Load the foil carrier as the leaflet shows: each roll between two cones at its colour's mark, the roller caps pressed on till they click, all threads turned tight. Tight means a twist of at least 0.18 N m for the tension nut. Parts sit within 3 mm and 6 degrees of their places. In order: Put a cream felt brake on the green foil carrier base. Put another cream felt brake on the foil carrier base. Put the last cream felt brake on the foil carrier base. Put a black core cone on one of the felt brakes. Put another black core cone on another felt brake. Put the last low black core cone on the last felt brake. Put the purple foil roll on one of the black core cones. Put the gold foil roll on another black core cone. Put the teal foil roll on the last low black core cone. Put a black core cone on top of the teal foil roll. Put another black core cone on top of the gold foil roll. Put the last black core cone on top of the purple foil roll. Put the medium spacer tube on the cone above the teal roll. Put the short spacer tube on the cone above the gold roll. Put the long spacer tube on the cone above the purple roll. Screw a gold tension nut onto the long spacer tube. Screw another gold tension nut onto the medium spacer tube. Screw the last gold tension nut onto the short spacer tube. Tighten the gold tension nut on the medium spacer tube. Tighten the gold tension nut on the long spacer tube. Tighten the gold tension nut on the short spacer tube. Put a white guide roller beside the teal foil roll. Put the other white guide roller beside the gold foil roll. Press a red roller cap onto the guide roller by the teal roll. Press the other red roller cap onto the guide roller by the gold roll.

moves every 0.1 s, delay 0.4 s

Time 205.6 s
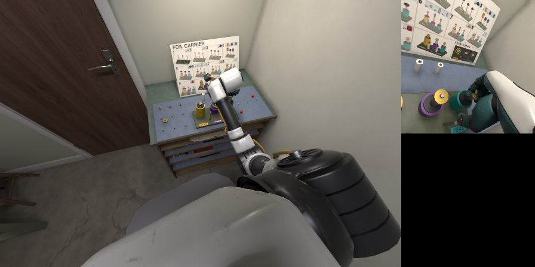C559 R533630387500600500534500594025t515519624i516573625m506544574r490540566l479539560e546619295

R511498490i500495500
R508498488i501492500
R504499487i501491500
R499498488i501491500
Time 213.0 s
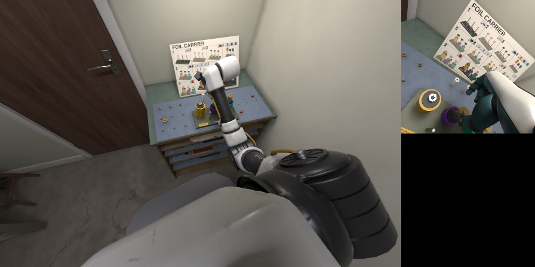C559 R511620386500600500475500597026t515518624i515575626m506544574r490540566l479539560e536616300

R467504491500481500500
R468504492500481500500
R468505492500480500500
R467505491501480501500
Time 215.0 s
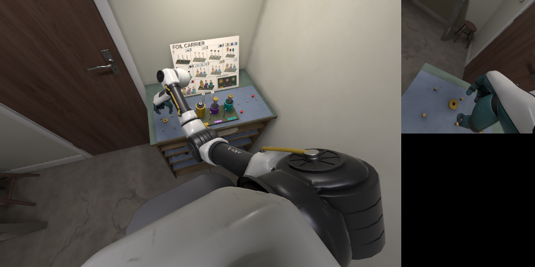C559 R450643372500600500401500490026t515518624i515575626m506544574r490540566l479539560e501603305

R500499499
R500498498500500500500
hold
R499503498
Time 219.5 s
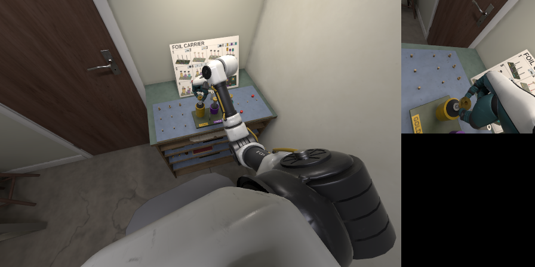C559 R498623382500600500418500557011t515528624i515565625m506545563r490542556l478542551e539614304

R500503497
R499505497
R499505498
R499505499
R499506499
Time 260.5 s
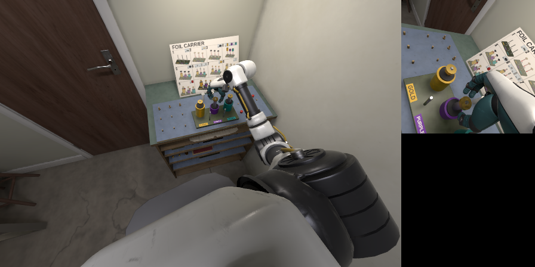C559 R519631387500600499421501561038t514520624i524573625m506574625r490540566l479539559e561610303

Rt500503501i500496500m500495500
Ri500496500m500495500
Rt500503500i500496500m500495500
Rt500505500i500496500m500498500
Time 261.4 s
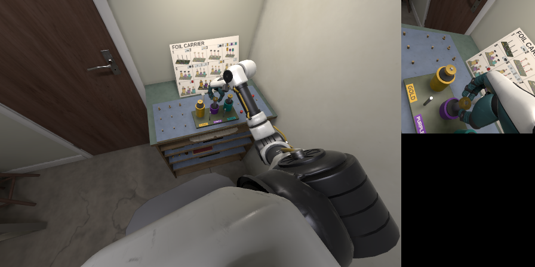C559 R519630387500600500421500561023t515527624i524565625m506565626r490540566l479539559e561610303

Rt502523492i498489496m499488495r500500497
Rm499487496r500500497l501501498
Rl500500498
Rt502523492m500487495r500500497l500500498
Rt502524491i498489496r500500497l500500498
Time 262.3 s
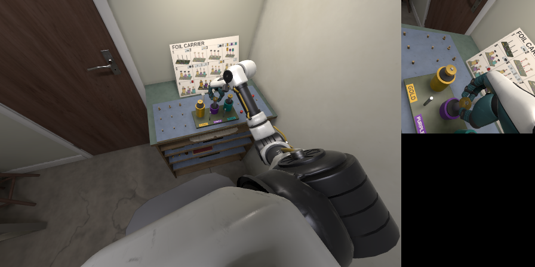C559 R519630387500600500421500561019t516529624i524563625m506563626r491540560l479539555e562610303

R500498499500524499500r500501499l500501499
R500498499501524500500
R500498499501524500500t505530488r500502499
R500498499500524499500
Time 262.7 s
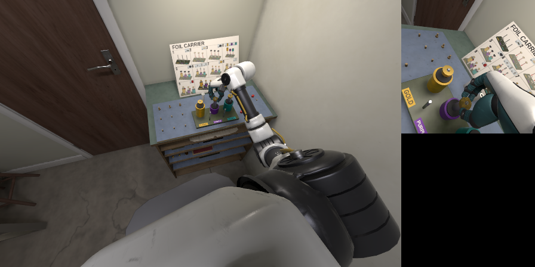C559 R519630387500600499431500572018t515529624i524562625m506563625r490541558l479541552e560612301

R500498499500524499500
R500498499500524499500t509529488i496487495
R500498499500524499500
R500498499500524499500
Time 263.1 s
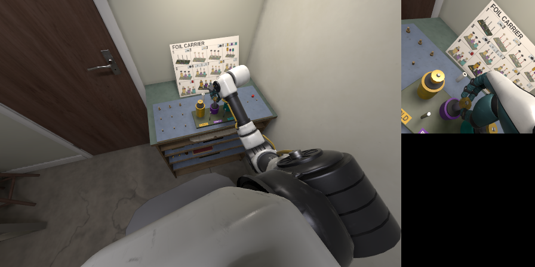C559 R519630387500600500459500591017t512530624i525561625m506563625r490542556l478542551e553616297

R501498499500524500500
R501498499500525500500t511529488i496486495
R501498499500522499500
R501498499500516499500
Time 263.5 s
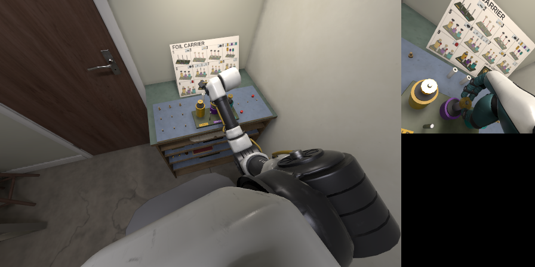C559 R519630387500600500492500600017t511531623i525561625m506563625r490543556l478542551e542619295

R501498499500511499500t512529488m500483492
R501498499500509499500
R501498499500509499500t513530488
R500498498500498500500
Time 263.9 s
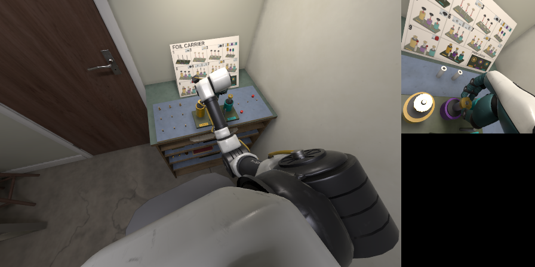C559 R519630387500600500524500597017t511531623i525561625m506563625r490543556l478542551e532619295

hold
Rt513530487i496484493m498485493
hold
R497498499
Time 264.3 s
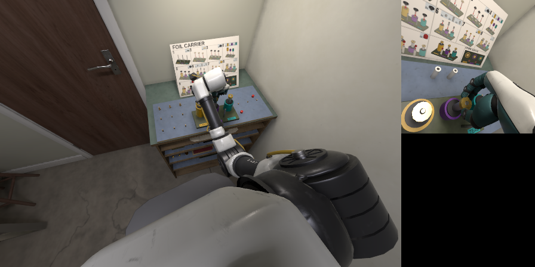C559 R519630387501600500538500593017t511530624i525562625m508563625r490543556l478542551e528619295

Rt508520493i498488496m499490496
Rt502505499i500497499m500498499
R497498499500499500500t500498500i501501500m500501500
Rt500497500i500503500m500503500
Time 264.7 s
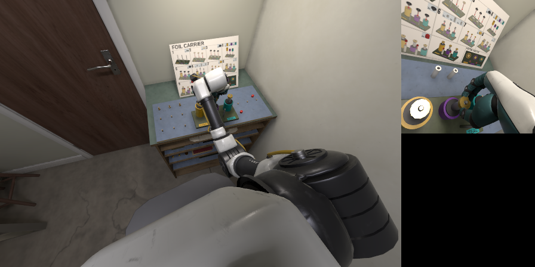C559 R519630387500600500533500594018t514530624i524563625m507562625r490543556l478542551e528619295

R498498499500494501500t501494500i500506500m500506500r500499501l500500501
R499499499500477501500t502490500i499511500m500510499r500498504
R500499499500460500500t501493500i500507500m499510499l501498505
R501498499500450500500t501497500i500503500m499505500r500499506l500499503
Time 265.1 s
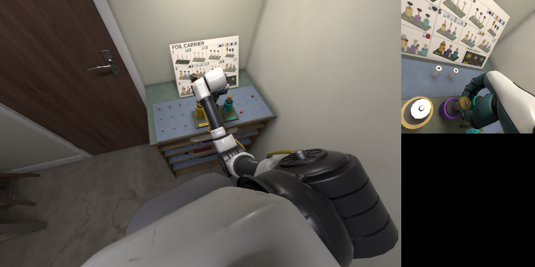C559 R519630387501600500532500595021t513528624i524565625m507564625r490543556l478542551e528619295

R500498499500449501500i500499500m499500500r500499505l501497504
R500498498500448501500r500499504l501498503
R499498498500448501500m500499500
R499497498500448501500r500500502l500500502
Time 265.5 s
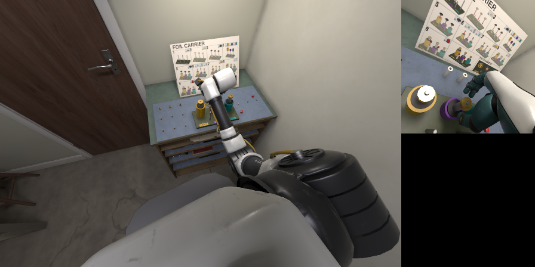C559 R519630387501600499495501600040t515520624i524574625m507575625r490541560l479540554e538619295

R499497499500449501500
R499498499500449501500
R499498499500454502500l500501501
R499497499500472502500
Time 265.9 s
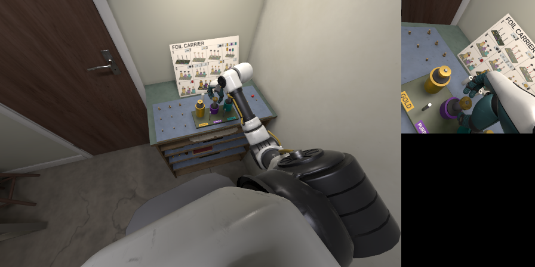C559 R518631387501600499429501570038t515520624i524573625m506574625r491540564l479538558e557613300

R499497499
R500498498500499500500
R500498498
hold
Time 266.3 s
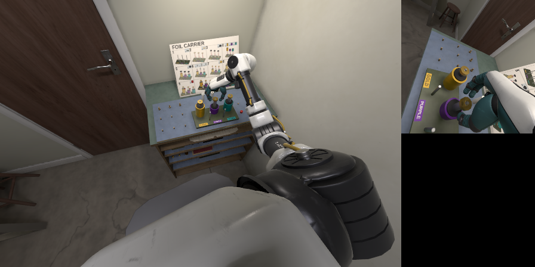C559 R518630387500600500401500512038t515520624i524573625m506574625r491540566l479539559e559604311

hold
hold
R499499499
R499499499
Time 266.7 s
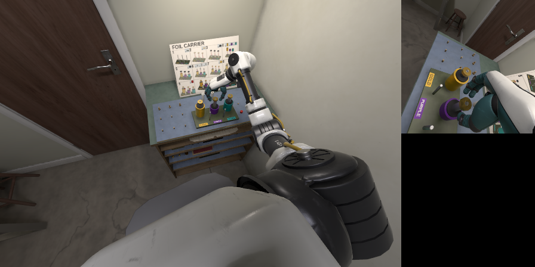C559 R518630387500600500400500508038t515520624i524573625m506574625r491540566l479539559e558603313

hold
R499498499
hold
Rt500502500i500498500m500498500
R501498499t500504500i500496500m500496500
R502497498i500496500
Rt500504500i500496500m500496500
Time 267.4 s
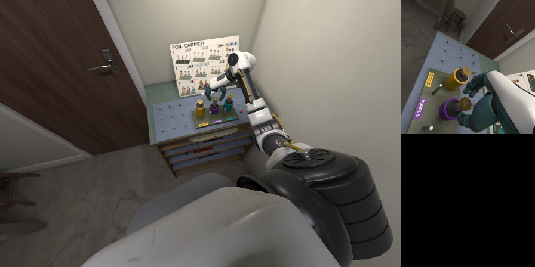C559 R518631387500600500400500509038t515520624i524573625m506574625r491540566l479539559e557603313

Rt500503500i500496500m500496500
Rt500503500i500496500m500496500
Rt500503500i500496500m500496500
Rt500503500i500495500m500496500
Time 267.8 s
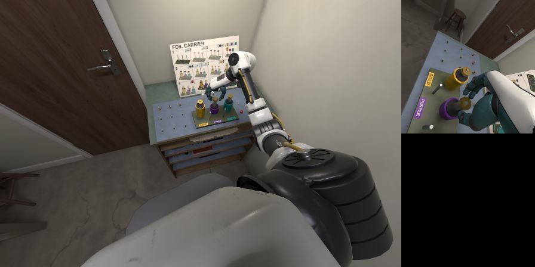C559 R519630387500600500400500509031t515524624i524569625m506570625r491540566l479539559e558603313

Rt500503500i500501500m500501500
Rt500501500i500499500m500499500
Rt501512497i499493498m500494498r500500499l500500499
Rt502523492i498486496m499488495r500500497l500500497
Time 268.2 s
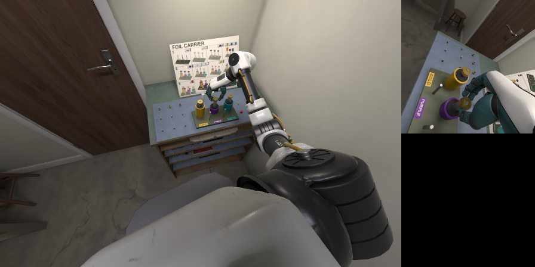C559 R519630387500600500400500509024t515527624i524565625m506566625r491540566l479539559e558603313

Rt503529489i498484495m499485494l501500497
R500498499r500500497
Rt503528489i497484494m500486494r500500497l501501498
Rl500500498
Rr499500497l500500498
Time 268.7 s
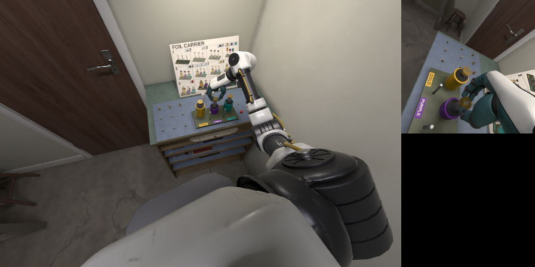C559 R519630387500600500400500509019t516530624i524564625m506564625r491540564l479539558e558603313

Rr499500497l500500498
hold
Rr500501498l500501498
hold
hold
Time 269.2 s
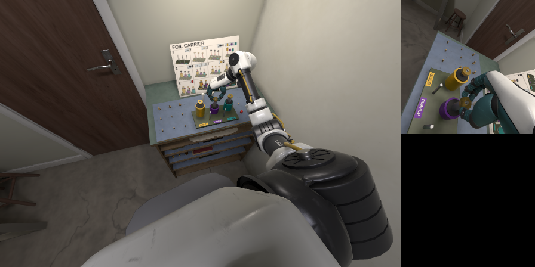C559 R519630387500600500400500509018t516530624i524563625m506563625r490540560l479540555e558603313

R500497499500509500500r500501499l500501499
R500497499500518500500
R500498499500523500500
R500498499501523499500r500501499
R500498500501523499500
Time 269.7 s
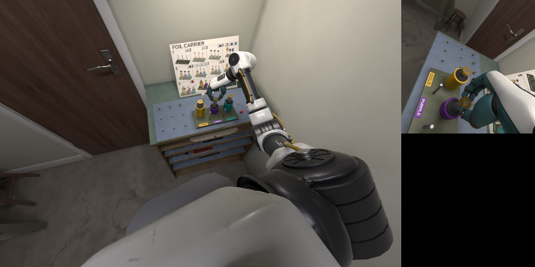C559 R519630387500600500400500510018t516530624i524563625m506563625r490541557l478541552e558603313

R500498500500523500500
R500498499500518500500t510527489i497484494r499501499
R500497499500512500500
R500497499501508499500
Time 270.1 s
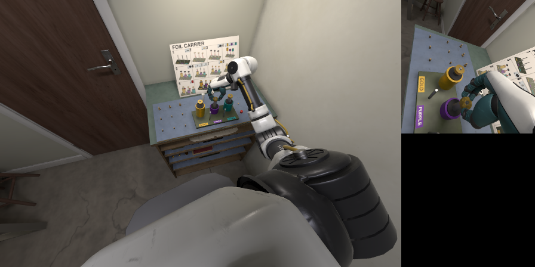C559 R519630387500600500408500539017t511531623i524563625m506564625r490542556l478542551e562606308

R500497499501508499500t513527489
R500497499500508500500
R500498498500508500500
R500498498500508500500t514528489i496483494m499486494
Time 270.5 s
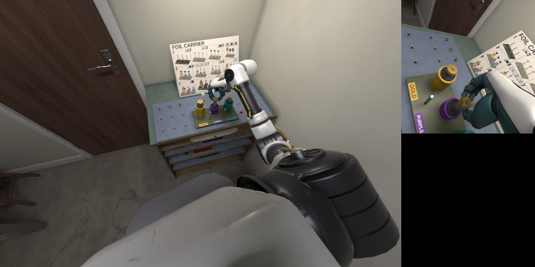C559 R519630387500600499419500558017t509531623i525563625m506564625r490543556l478542551e562609304

R499498497500508500500
R499497497500508500500t515527489i495481493m500489495
R498497497500508499500
R498498498500508499500
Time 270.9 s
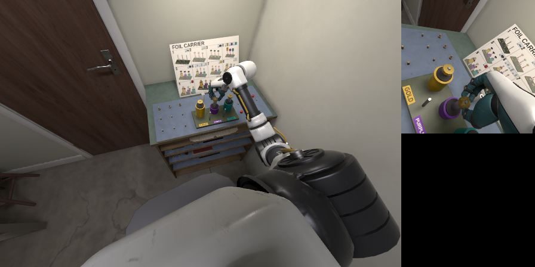C559 R519630387500600500426500567016t510532623i525563625m506562624r489543556l478542551e562610302

R498498497500508500500t516527488
R499498497500508500500
R499498498500497500500t517528488i497479492m499490496
Rm499494498
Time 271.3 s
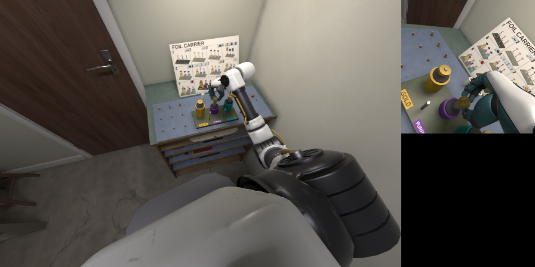C559 R519630387500600500433500574016t510532623i524564626m506561624r489543556l478542551e560612300

hold
Ri496477491m500499500
hold
R499498498500500500500
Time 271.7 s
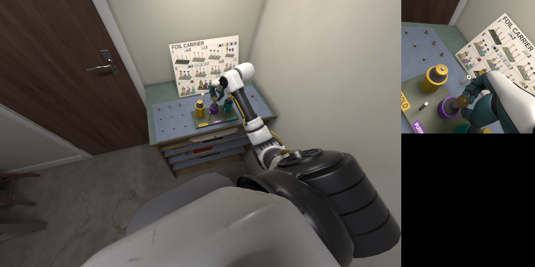C559 R520630387500600501435500576013t514533623i524565626m506556622r489543556l478542551e559613299

hold
hold
Rt511524489m500496497
R499498499500500500500
hold
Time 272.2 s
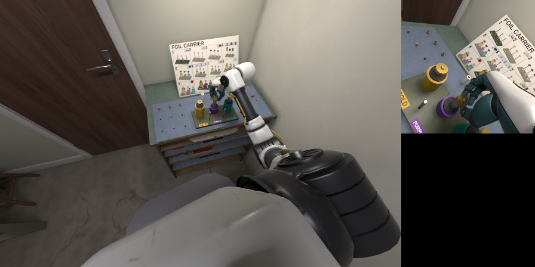C559 R520630388501600501435500576012t516533623i525566626m505554622r489543556l478542551e560612300

R499498498
hold
Rt508523490m500501501
R499498499500500500500
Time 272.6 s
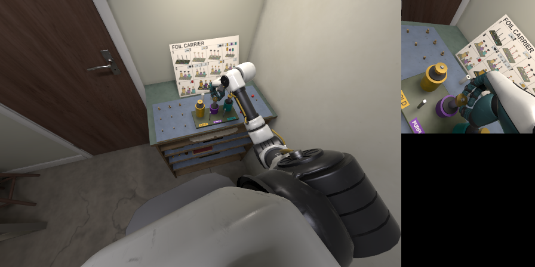C559 R521630388501600501435500576010t518533623i525565626m505551619r489543556l478542551e560612300

hold
R499498498
Rt508526490i495474490m500496499
Rt507523491i496478492m500497499
R496498496499499500500t503510497i500489497m500499500
R489497492498498501500t499495501i505505501m500503501
R487497490t499493501i504507501m500506501
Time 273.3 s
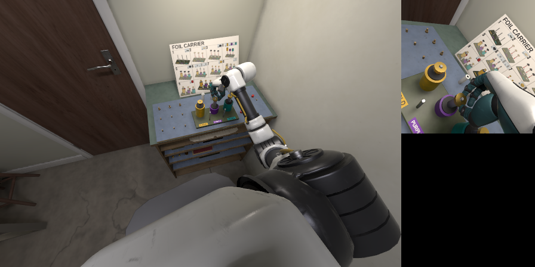C559 R521630389501600502435499576009t518534623i525565626m505551620r489543556l478542551e561612300

R489498491499498501500t500492500i502507500m500507501
R495499495500484501500t503489500i501510499m500516503r500499502l500499502
R496500496499464501500t501489500m501522505r500498506l500499503
R496500497498450501500t499492501i500503500m501526507r500499504
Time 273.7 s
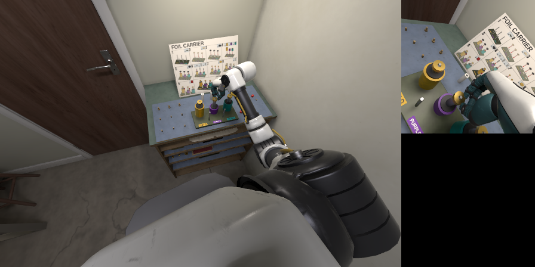C559 R521630388501600501435500576005t518537623i522564625m505549620r489543556l478542551e559612300

R495501497498446501500t498497501m502525506r501498504l501499505
R497498499500460501500m501508502r500499505
R498497499500480501500i499499500m500497500l501499504
Rm500493500r500501503
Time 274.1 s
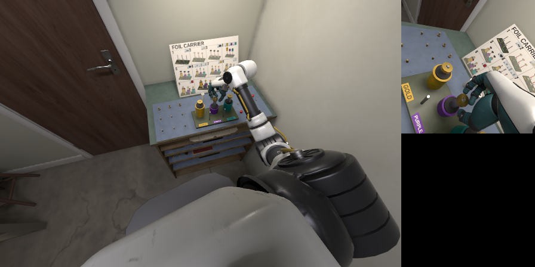C559 R520630388501600501419500559029t517523623i524575625m505559620r490541558l478541553e562609304

Rm500494500r500500502
Ri500499500r500500501l500500501
hold
hold
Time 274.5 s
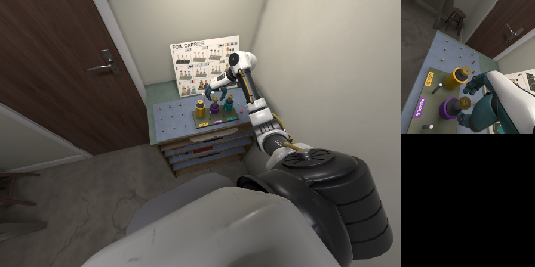C559 R519630387500600500400500509042t515520624i524574625m506579626r490540564l479540558e558603313

R499499499
R499499499
hold
hold
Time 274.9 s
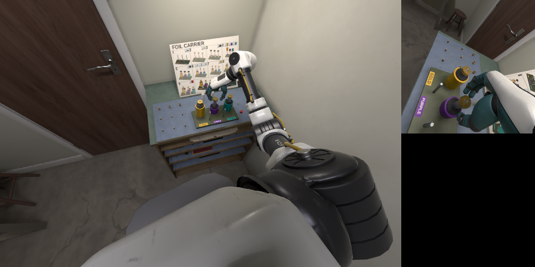C559 R519630387500600500400500508038t515520624i524573625m506573626r490540566l478539559e558602313

R499498498t500502500i500498500m500497500
R499498497t500505500i500495500m500494500
Ri500495500
Rt500504500i500495500m500494500
Rt499504500i500495500m500494500
